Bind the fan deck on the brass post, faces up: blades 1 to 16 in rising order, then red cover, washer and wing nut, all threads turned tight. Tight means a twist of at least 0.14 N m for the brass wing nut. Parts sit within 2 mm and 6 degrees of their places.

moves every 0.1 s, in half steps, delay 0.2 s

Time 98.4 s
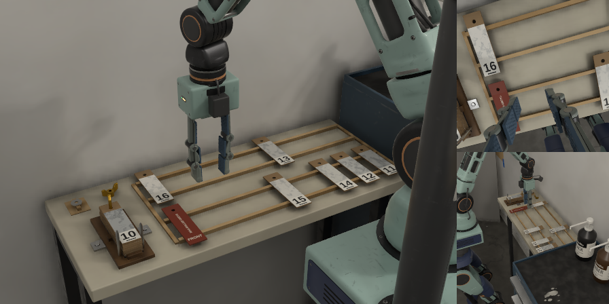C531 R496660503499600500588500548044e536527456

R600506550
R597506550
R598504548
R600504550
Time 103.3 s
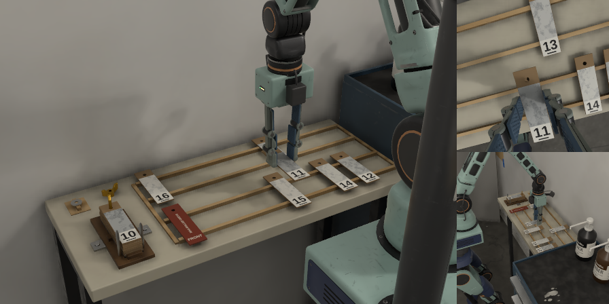C531 R518662513500600500588499548035e544526462

R402492452
R403492450
R403492453
R402492452
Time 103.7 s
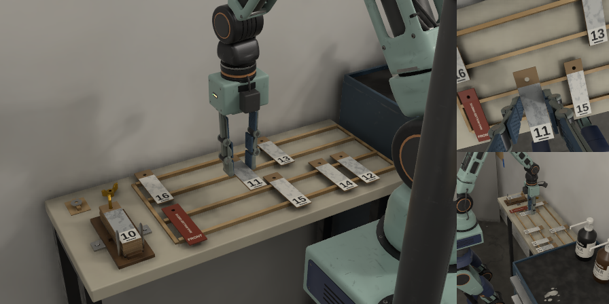C531 R497661503501600500588499548035e536527457

R402492452
R403492453
R403494453
R403496450
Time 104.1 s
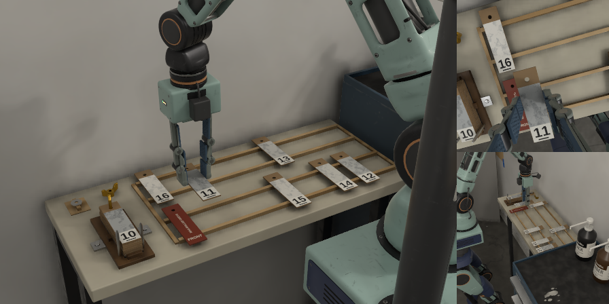C531 R472659491500600500588500548035e527530453

R404496452
R410500454
R421504460
R443510471
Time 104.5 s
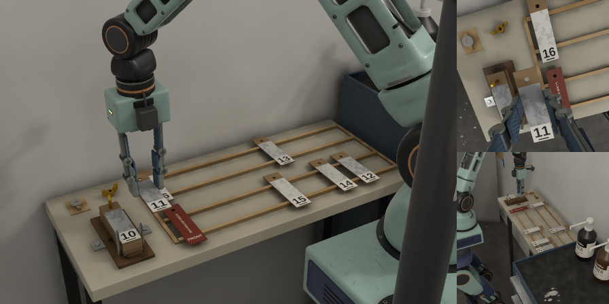C531 R454658482501600500588500548035e516535450

R466510484
R487506494
hold
hold
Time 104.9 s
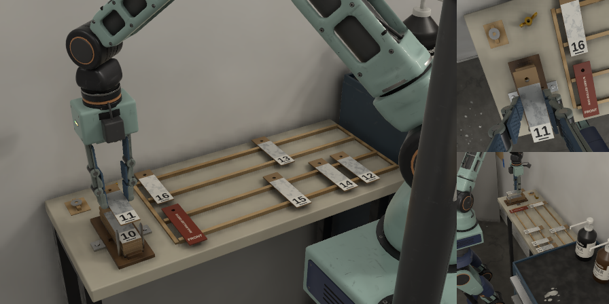C531 R446660478500600500588500548035e511539448

R500500500
hold
R500504500
R500506500
R500510500
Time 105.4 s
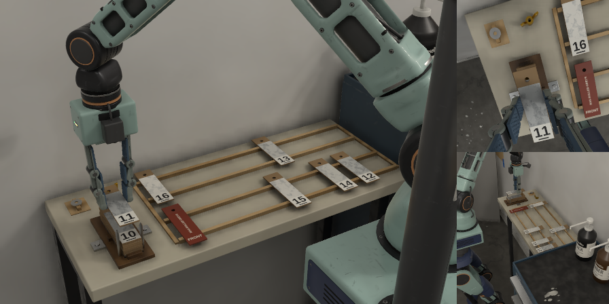C531 R446660478500600500588500548035e511539449

R500512500
R500512500
R500510500
R500510500
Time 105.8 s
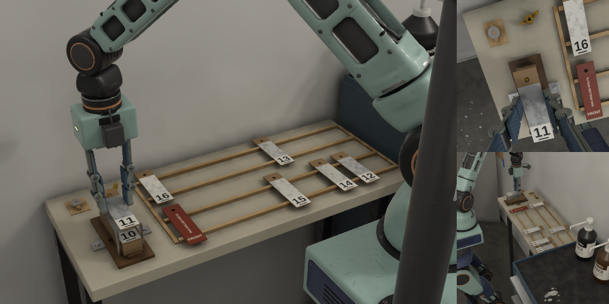C531 R446663478500600500588500548035e510540449

R500512500
R500512500
R500512500
R500512500
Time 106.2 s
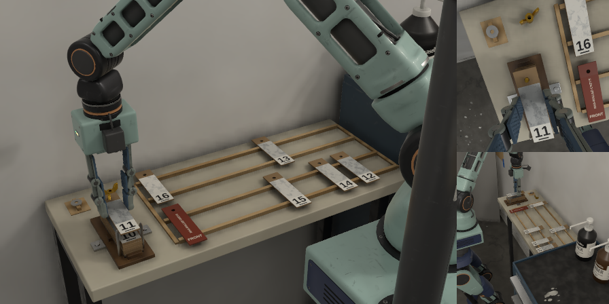C531 R446665478500600500588500548035e509541449

R500510500
R500510500
R500510500
R500512500
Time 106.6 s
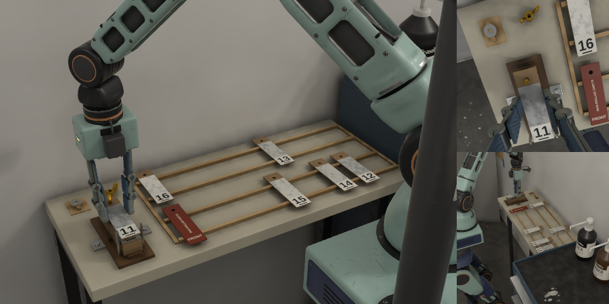C531 R446668478500600500588500548035e508542450

hold
R500504500
hold
hold
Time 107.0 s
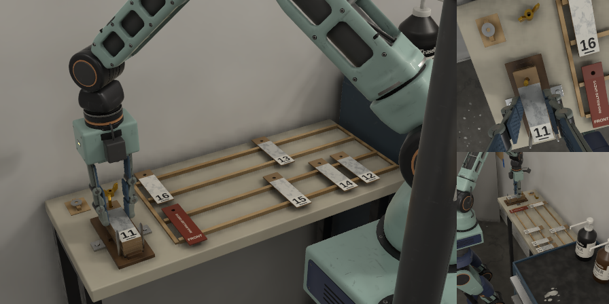C531 R446669478500600500588500548035e508543450

R500502500500500500510
R500502500500500500509
hold
hold
R500494500
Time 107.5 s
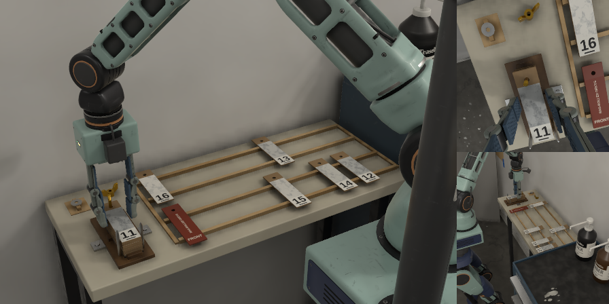C531 R446669478500600500588500548044e507543450

R502476501
R509458505
R534448516
R560450528
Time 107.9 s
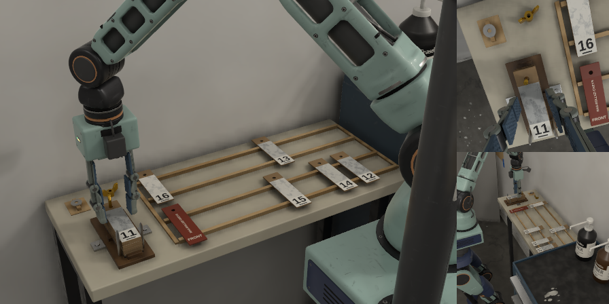C531 R447665478500600500588500548044e510541449

R581470541
R594494547
R597506547
R598506548
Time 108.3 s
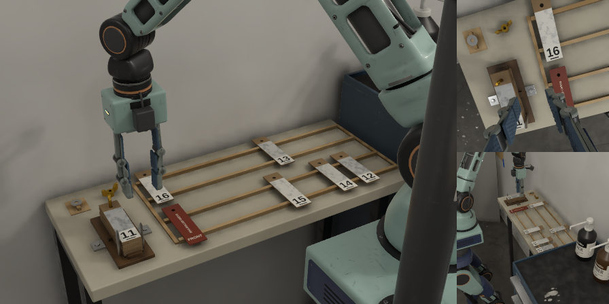C531 R463658486499600500588501548044e521532451

R598504548
R598504548
R597506547
R600506547
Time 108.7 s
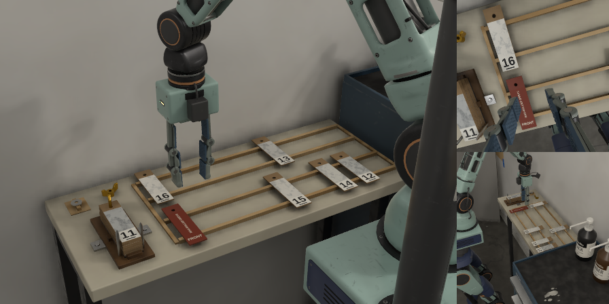C531 R484659497499600500588501548044e532528454

R597504547
R596504548
R596506548
R598506548
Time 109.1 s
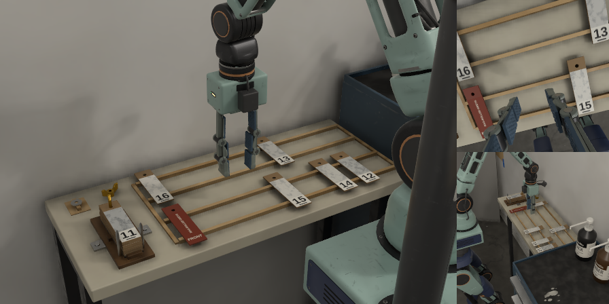C531 R508661508499600500588501548044e541526458

R601504548
R598504548
R598504548
R598506548
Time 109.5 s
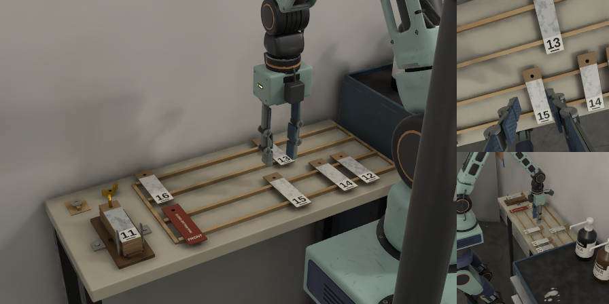C531 R527661518500600500588500548044e549526463

R598508548
R595514546
R587526543
R576536537
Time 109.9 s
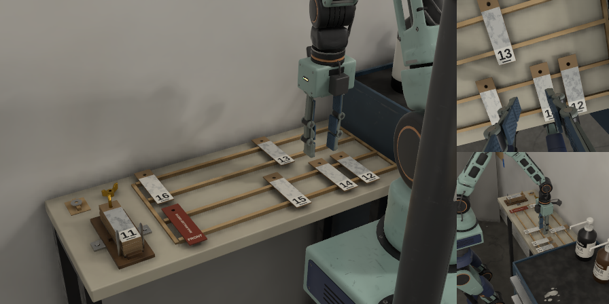C531 R549663528500600500588500548044e558528470

R555536529
R534530516
R515516507
hold
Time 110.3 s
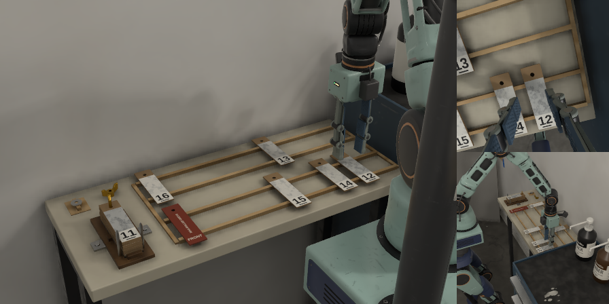C531 R561671534500600500588500548044e563533478

R500500500
R498500499500498500500
hold
hold
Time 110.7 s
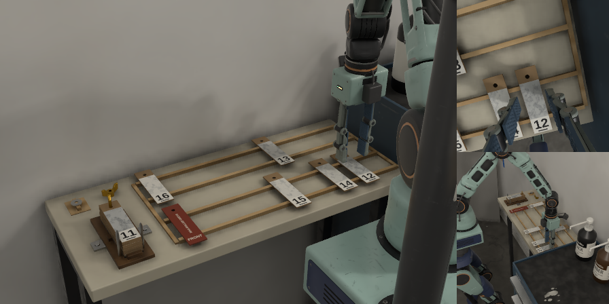C531 R562671535500600500587500549044e563534478

R500512500
R500522500
R499524502
R500522500
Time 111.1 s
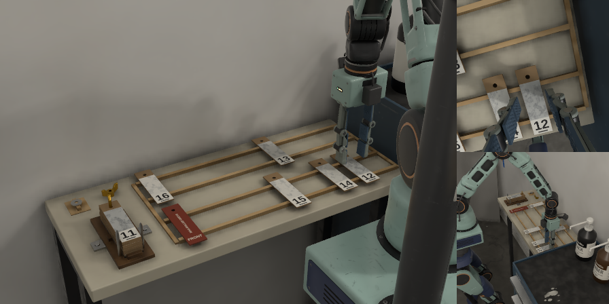C531 R562674535500600500587500549044e563535480

hold
R500504500
R500500500
hold
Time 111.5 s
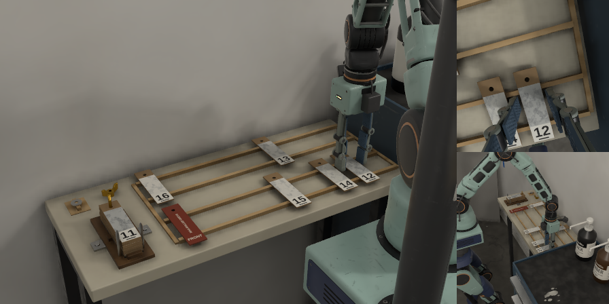C531 R562677535500600500587500549044e563537481

R500500500500502500482
hold
hold
hold
R500496500
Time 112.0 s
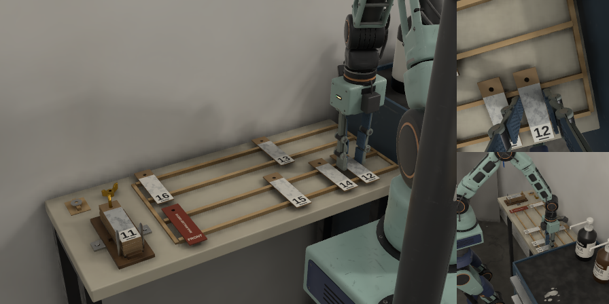C531 R562677535500600500588500548035e563537482

R497480497
R490464494
R465454483
R437454469
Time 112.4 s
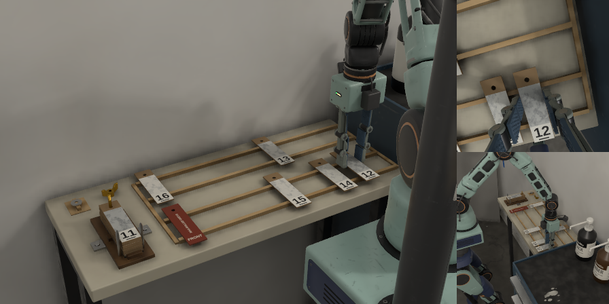C531 R560671534500600500588500548035e562534479

R415468461
R406482456
R403490453
R405492454
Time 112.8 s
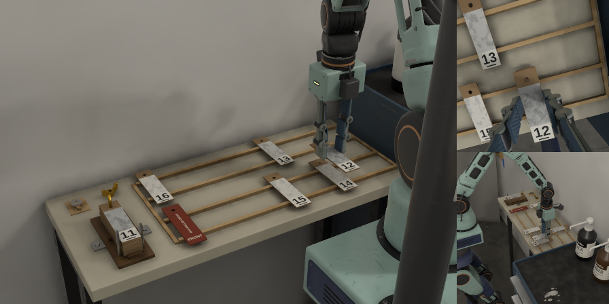C531 R544665526500600500588500548035e555529470

R403492453
R403490453
R403490453
R405492454
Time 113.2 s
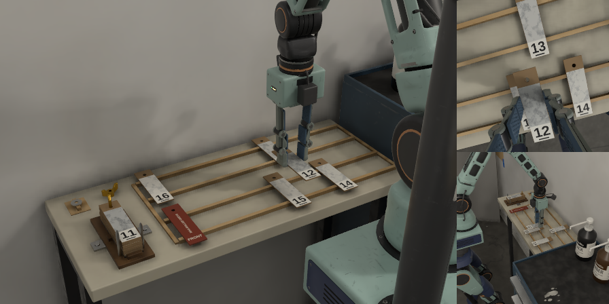C531 R523663516500600500588500548035e546527463

R405492454
R405492454500500500500
R406492453
R403490453
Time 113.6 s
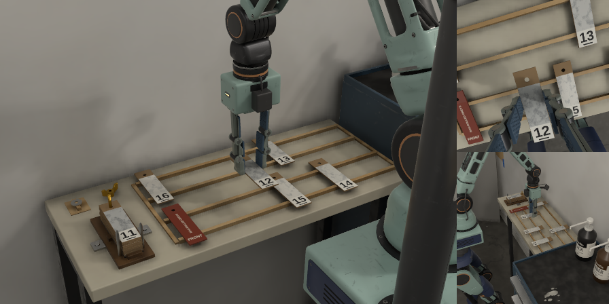C531 R499661504501600500588499548035e538527458

R403490453
R405490454
R405492454
R403492453
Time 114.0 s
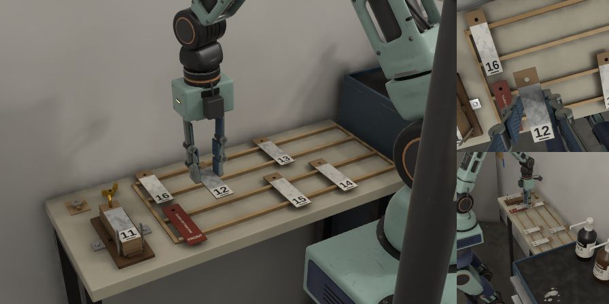C531 R481659495501600500588499548035e529529454

R403494453
R405496454
R412500455
R419504459
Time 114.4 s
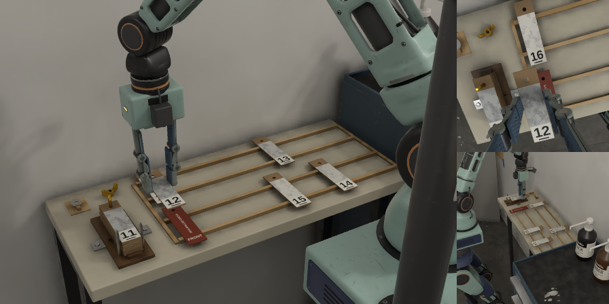C531 R460658485501600500588499548035e519534450

R440508469
R463510481
R484506491
hold
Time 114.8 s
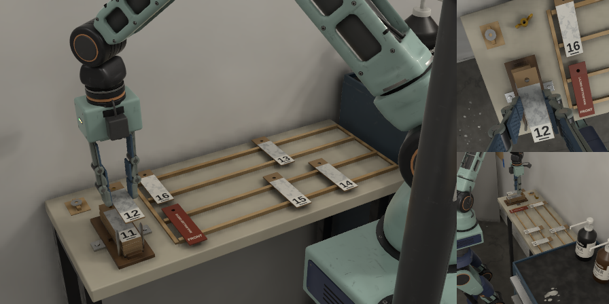C531 R446660478501600500588499548035e511539448

hold
hold
hold
R499504502
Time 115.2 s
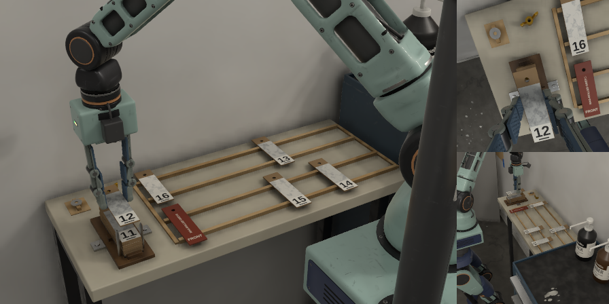C531 R446660478500600500588500548035e511539448

R499508502
R500510500
R500510500
R500510500
R500512500
